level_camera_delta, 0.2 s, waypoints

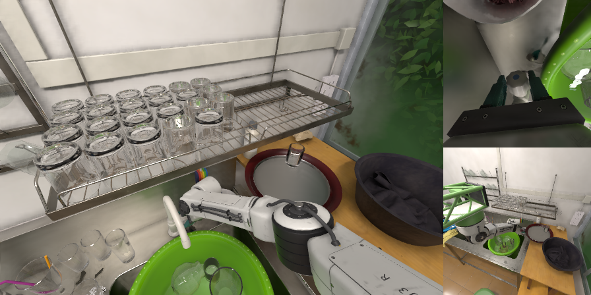R -148 690 425, -45 89 10, 44 32 -84, 47. Base. Head -15 38. Camera 1011, 0 62 79, 100 0 0

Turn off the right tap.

R501500500499500499507 B500500500 E497499
